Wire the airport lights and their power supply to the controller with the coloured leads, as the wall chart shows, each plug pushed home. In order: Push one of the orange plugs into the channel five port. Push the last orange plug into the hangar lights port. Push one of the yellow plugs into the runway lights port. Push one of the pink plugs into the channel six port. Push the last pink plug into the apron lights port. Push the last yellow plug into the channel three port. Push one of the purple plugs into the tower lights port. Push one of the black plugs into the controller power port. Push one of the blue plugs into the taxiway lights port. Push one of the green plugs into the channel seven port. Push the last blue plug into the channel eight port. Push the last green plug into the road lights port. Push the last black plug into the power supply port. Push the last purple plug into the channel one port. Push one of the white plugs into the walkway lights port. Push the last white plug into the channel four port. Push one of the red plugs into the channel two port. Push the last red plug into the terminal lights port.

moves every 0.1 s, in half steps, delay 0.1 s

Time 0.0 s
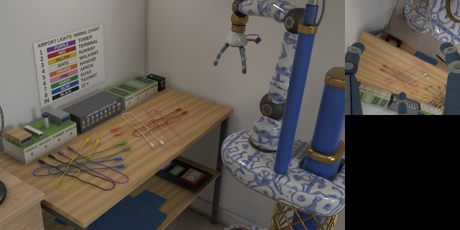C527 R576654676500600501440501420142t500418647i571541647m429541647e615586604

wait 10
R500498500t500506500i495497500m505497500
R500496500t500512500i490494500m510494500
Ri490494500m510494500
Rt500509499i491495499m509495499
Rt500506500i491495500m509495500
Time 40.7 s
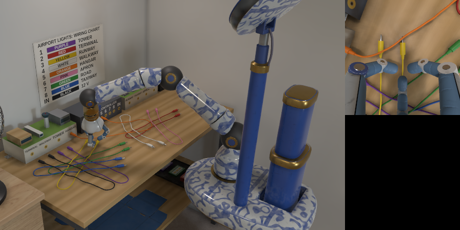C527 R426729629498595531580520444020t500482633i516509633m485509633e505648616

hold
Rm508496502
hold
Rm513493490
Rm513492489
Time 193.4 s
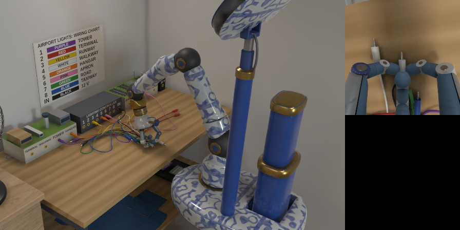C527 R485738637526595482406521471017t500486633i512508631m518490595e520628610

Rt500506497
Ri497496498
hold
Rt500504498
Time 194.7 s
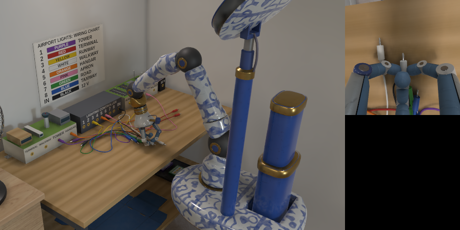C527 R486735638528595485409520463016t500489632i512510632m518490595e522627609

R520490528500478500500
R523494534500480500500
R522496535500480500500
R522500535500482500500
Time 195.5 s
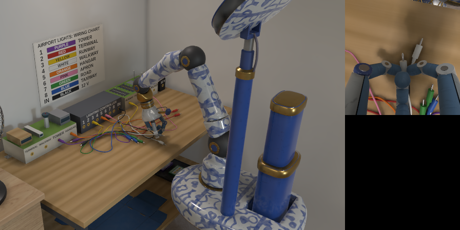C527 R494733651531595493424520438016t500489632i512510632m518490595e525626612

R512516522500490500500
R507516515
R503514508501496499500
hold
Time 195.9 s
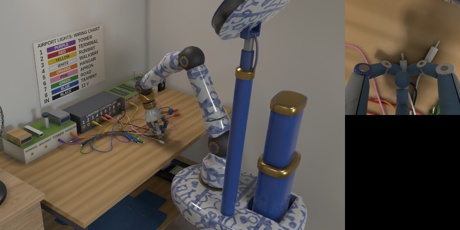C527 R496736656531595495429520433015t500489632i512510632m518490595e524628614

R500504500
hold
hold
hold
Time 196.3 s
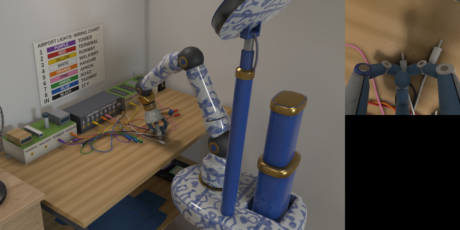C527 R497737656532595496429521432016t500489632i512510632m518490595e524628615

hold
hold
Rt500503498i497496498
R500496500t500501499i499498499
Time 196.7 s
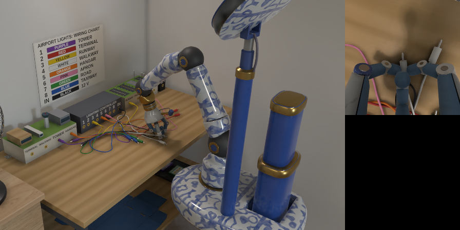C527 R496737656532595496429521432016t500489632i512510632m518490595e524628615

R499476499499502501500t500499500i501500500
R490454496499506501500i501501500m499501501
R469442486496510501500t500498500i502501500m498501501
R443444476493514502500t500497500i502501500m497502501
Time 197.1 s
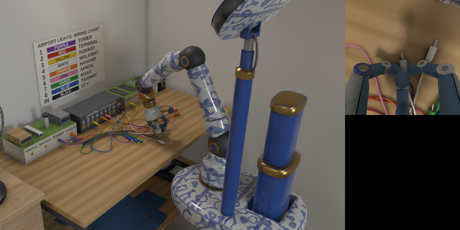C527 R496733656531595495428520434017t500488633i513510632m518490595e525627613

R423458465496516501500t500495500i504502500m492505511
R414474459497518500500i504501500m483510523
R419494460501518499500t500497500i503500500m479512528
R433512469503518497500i500498500m481510520
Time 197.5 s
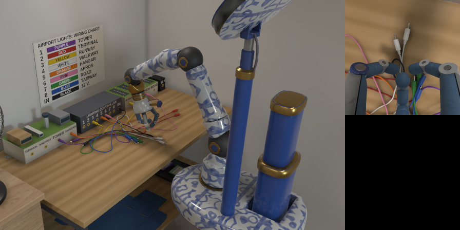C527 R481723649529595490421518442017t500484633i516512632m511494605e521628612

R457526481504514499500i498498500m483510516
R480534492503510500500i498498500m488507510
R494524497m492505507
R499510499500502500500
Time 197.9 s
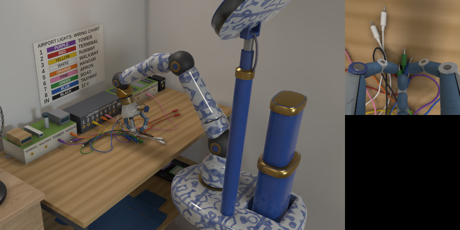C527 R471728645530595489416521451016t500483633i516510632m490506629e514632613

Rm498501502
hold
Rm507496502
Rm510494497
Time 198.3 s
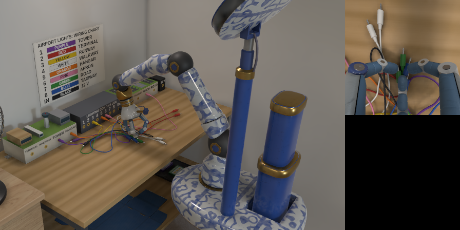C527 R471729645530595489415521451019t500482633i516509632m486508632e514633613

Rm513493490
Rm513493489
Rm512493488
Rm510494487
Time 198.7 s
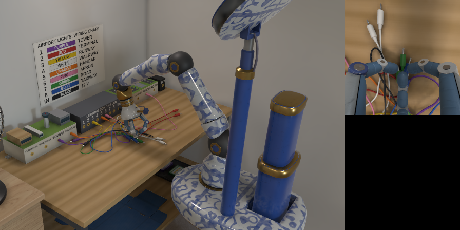C527 R471729645529595489415521451010t500482633i516509632m498501626e514632613

Rm509494487
Rm508495486
Rm507496486
Rm507496486
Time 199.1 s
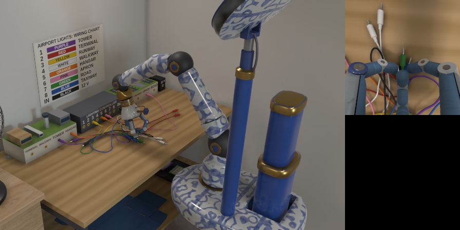C527 R471729645529595489415521451015t500483633i516509632m509494611e514632613

Rm506497488
hold
hold
R513506496500502500500
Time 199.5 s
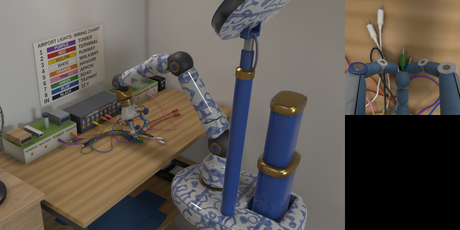C527 R471729645529595489415521451021t500483633i516509632m517491597e514632613

R527512490500504500500
R532516487500506500500
R529520487500506500500
R520522491500504500500
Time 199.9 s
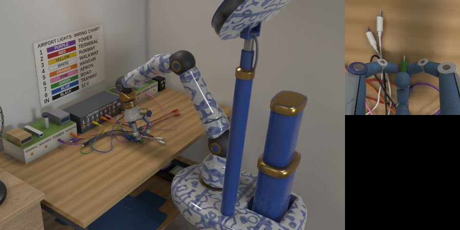C527 R475732643529595488414521453021t500483633i516509632m517490595e516631612

R510522496
R503514500
hold
hold
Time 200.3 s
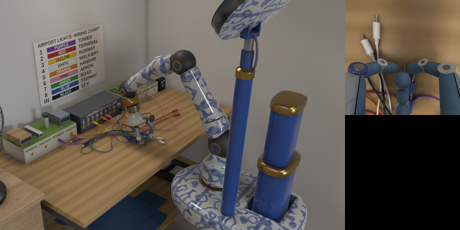C527 R478736642529595488413520455021t500483633i516509632m517490595e516631612

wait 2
R500502500
R500504500
R500506500
hold
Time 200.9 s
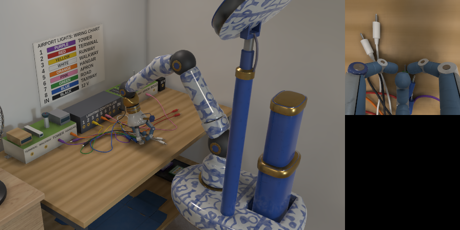C527 R478736642529595488413520455021t500483633i516509632m517490595e516631612

R500504500
hold
R500502500
R500502500
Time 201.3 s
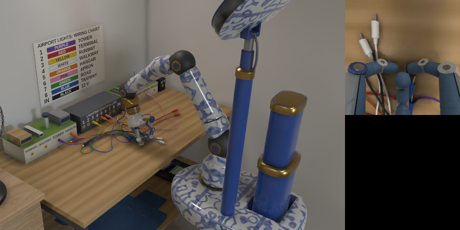C527 R478737642529595488413521455021t500483633i516509632m517490595e516631613

R500504500
R500504500
hold
hold
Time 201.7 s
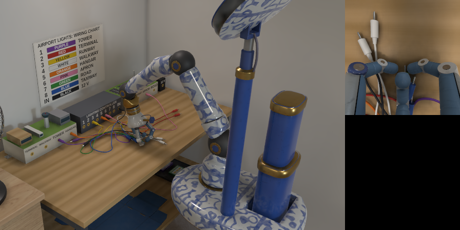C527 R478738642529595488413520455021t500483633i516509632m517490595e516631613

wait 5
R500498500
hold
R494498503
R489498506
R483500509
R483500509
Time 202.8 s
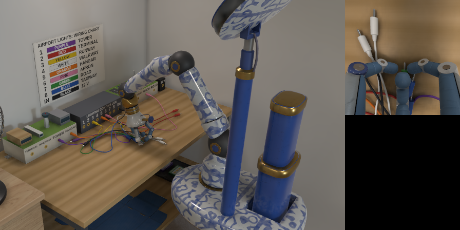C527 R477738642529595488413521455021t500483633i516509632m517490595e515632613

R490500504
hold
hold
R499500499
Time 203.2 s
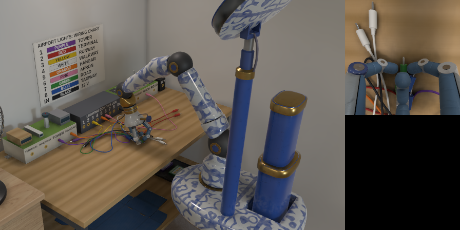C527 R475738643529595488413521455021t500483633i516509632m517490595e513633614

hold
hold
hold
hold
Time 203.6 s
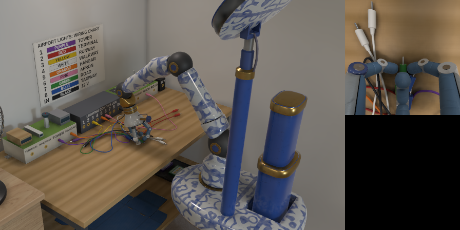C527 R475738643529595488413520455021t500483633i516509632m517490595e513633614

hold
hold
hold
Rt500502502i498499501
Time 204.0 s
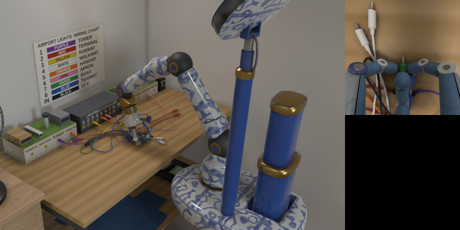C527 R475738643529595488413520455021t500483633i516509632m517490595e513633614

Ri497498499
Rt500505499
Rt500506498i496498498
Rt500506497i497498498
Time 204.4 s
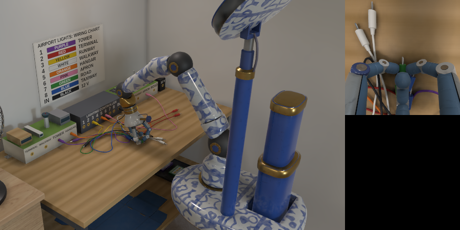C527 R475738643529595488413520455017t500486634i513508632m517490595e513633614

Rt500506497i496498498
Rt500506497
hold
Ri497496497
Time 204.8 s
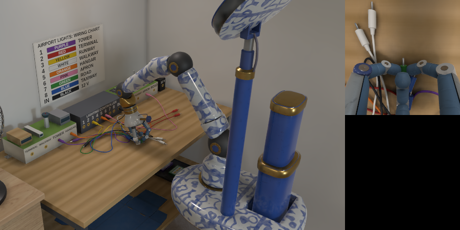C527 R475738643529595488413520455015t500489633i512510632m517490595e513633614

Ri497495497
hold
hold
R507498493500504500500
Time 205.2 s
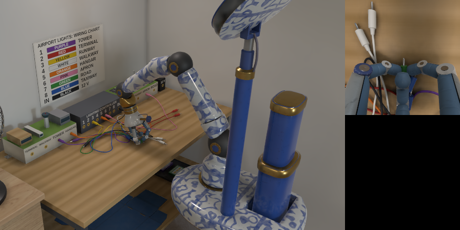C527 R475738643529595488413520455015t500489633i512510632m517490595e513633614

R514496486500508500500
R518494478500512500500
R516494471500518500500
R511496466500528500500
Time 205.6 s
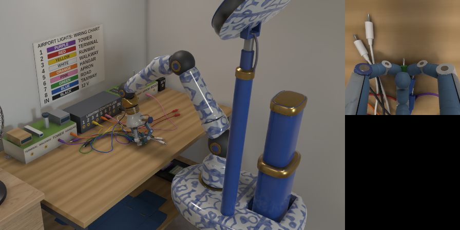C527 R477737640528595486410520461015t500489633i512510632m517490595e515631612

R505498466499536499500
R501498465499540499500
R499500466499540499500
R498500468500540500500
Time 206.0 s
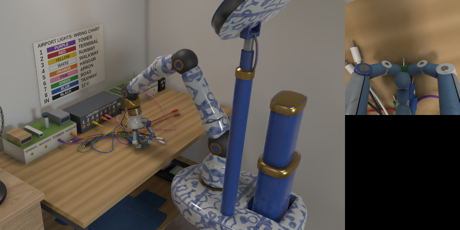C527 R478737632524595479403521485015t500490633i512510632m517490595e518629610

R497502472500538500500
R495502476499534501500
R495502479499528501500
R495502482500524500500
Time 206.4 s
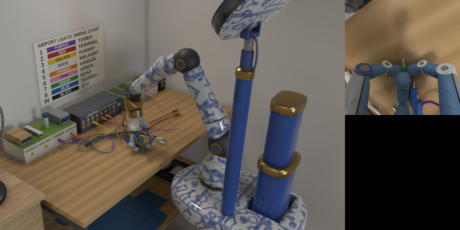C527 R477737626517595474403520511015t500490632i513510632m517490595e519627608

R497502486499518499500
R498500493499510499500
hold
hold
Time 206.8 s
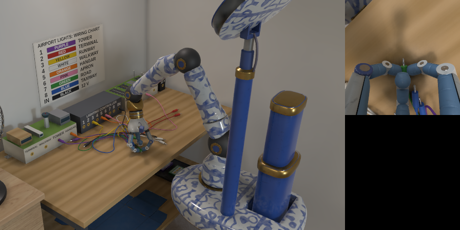C527 R476737624515595472405521521015t500490632i513510632m517490595e520627607

R500500500
hold
hold
hold
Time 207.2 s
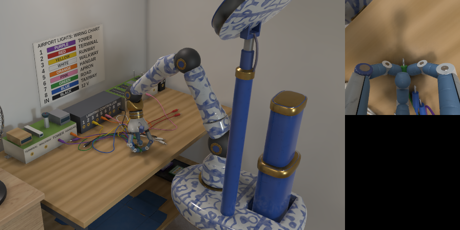C527 R476737624515595472404521521015t500490632i513510632m517490595e520627607

hold
hold
hold
hold
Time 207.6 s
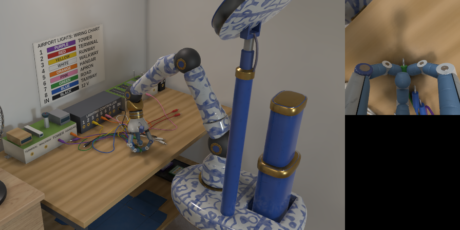C527 R476737624515595472404521521015t500490632i512510632m517490595e520627607

hold
hold
hold
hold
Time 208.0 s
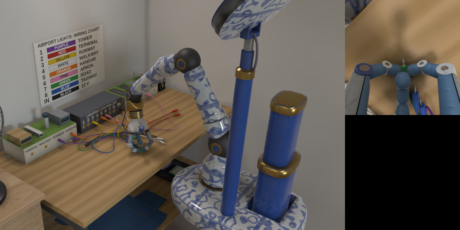C527 R476737624515595472404521521015t500490632i512509632m517490595e520627607

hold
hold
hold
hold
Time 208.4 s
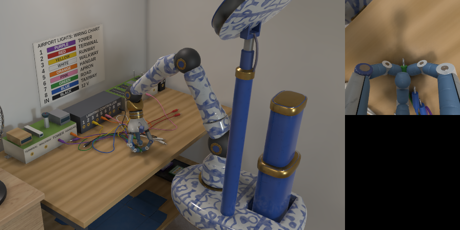C527 R476737624515595472404521521015t500490632i512509632m517490595e520627607

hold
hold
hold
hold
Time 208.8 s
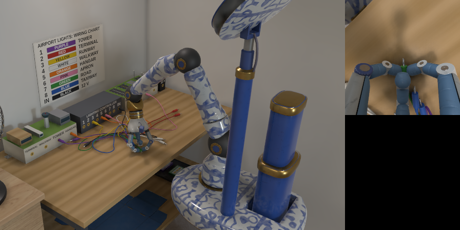C527 R476737624515595472404521521015t500490632i512509632m517490595e520627607

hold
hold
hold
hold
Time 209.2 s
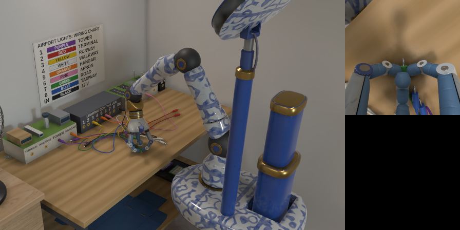C527 R476737624515595472404521521014t500490632i512509632m517490595e520627607

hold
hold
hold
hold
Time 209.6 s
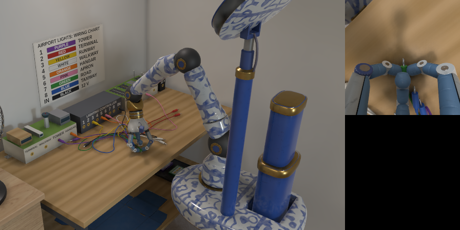C527 R476737624515595472404521521014t500490632i512509632m517490595e520627607

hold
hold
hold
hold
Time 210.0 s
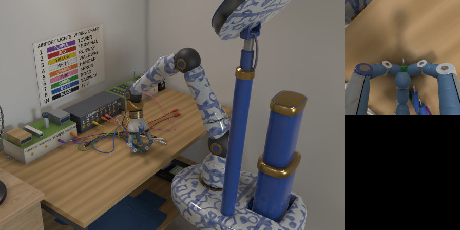C527 R476737624515595472404521521014t500490632i512509632m517490595e520627607

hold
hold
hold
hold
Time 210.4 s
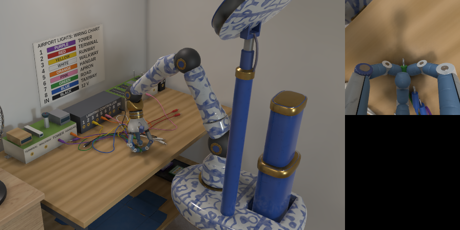C527 R476737624515595472404521521014t500490632i512509632m517490595e520627607

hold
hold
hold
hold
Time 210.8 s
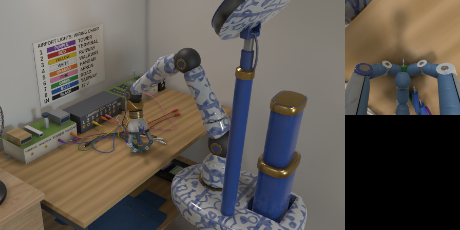C527 R476737624515595472404521521014t500490632i512509632m517490595e520627607

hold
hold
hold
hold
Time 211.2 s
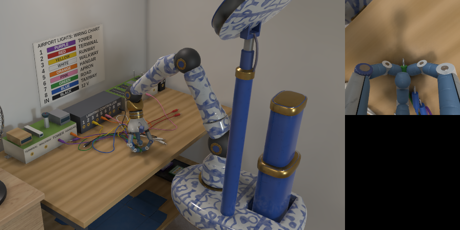C527 R476737624515595472404521521014t500490632i512509632m517490595e520627607

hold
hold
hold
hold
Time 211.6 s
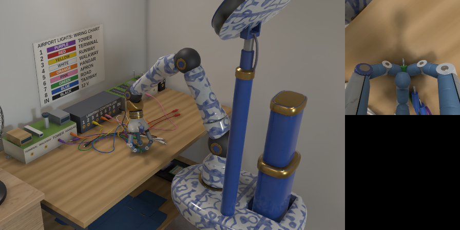C527 R476737624515595472404521521014t500490632i512509631m517490595e520627607

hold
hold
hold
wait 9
R506500503501492501500
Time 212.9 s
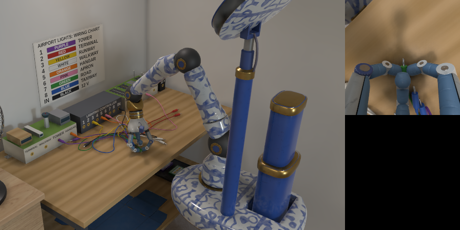C527 R476737624515595472404521521014t500490632i512509631m517490595e520627607

R511498505501482501500
R519498510500472500500
R521498510500466500500
R520500511500466500500
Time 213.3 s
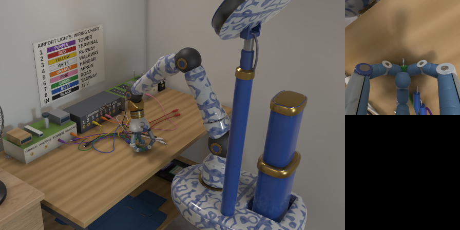C527 R479737626518595474402520507014t500490632i512509631m517490595e521626607

R517500511500470500500
R514502511500476500500
R511502508500482500500
R506500503500490500500
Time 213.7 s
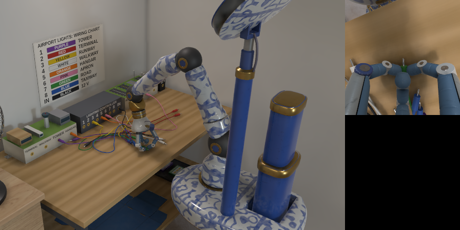C527 R483737628522595479403520487014t500490632i512509631m517490595e521626607

hold
hold
hold
hold
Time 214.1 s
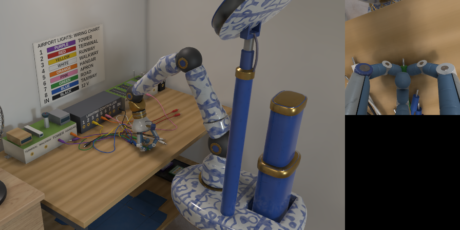C527 R483737628523595479403520484014t500490632i512509632m517490595e521626607

Rt500503498i497496498
R500496500t500501499i499498499
R499478501t500499500i501500500
R496456504500504500500i501501500m499501501
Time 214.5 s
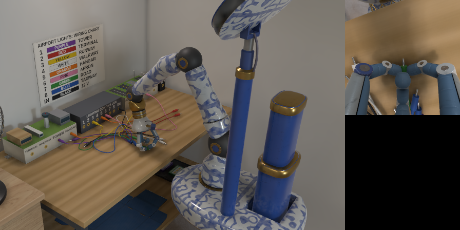C527 R483737628523595479403520484015t500490632i513509632m517490595e521626607

R479444519497508503500t500498500i502501500m498501501
R460444533496512504500t500497500i502501500m497501501
R443456548496514504500t500495500i504502500m492505511
R437472553499516501500t500495500i505501501m483510524
